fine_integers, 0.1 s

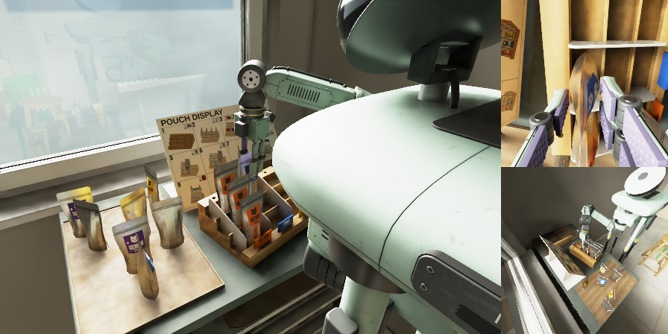R 621 -61 180, 1 2 -100, -98 -21 -2, 31. Base. Camera -16 352 585, 74 -48 -48, -54 -84 0
62146,-6112,18046,-24255,19586,26,3108,0,0,0

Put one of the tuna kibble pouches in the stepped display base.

62145,-6112,18297,-24213,19638,25,3104,1,-7,0
